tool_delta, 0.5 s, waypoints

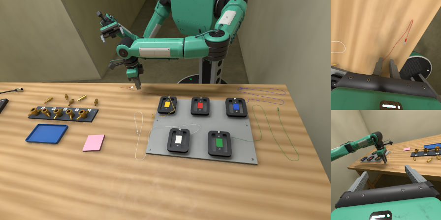R -363 402 981, 36 16 -92, -93 14 -34, 110. L -212 536 680, 0 100 -1, -3 1 100, 20. Camera 586, -10 74 67, 99 13 0

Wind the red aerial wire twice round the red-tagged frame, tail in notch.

R500500500 L505506516500500497506
